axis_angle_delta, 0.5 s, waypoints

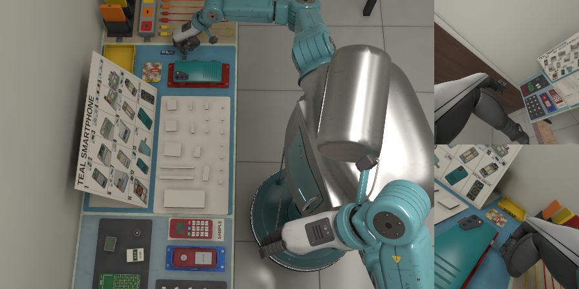R 348 -569 858, 5 16 -99, 96 -28 1, 0, tips 21 44 81, 17 48 124, 6 44 74. L 256 198 1483, 0 0 -100, -100 0 0, 96, tips 15 12 123, 21 -106 124, 4 -106 125. Base. Camera 387 268 2296, -4 -32 -95, -97 24 -4

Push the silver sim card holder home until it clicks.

right position: 0.2 0.0 -0.4; rotation: 0.97 -0.17 -0.17 0.2; thumb: 0.0 0.0 0.0; index: 0.0 -0.1 0.0; middle: 0.0 -0.1 0.0
left position: 0.0 0.0 0.0
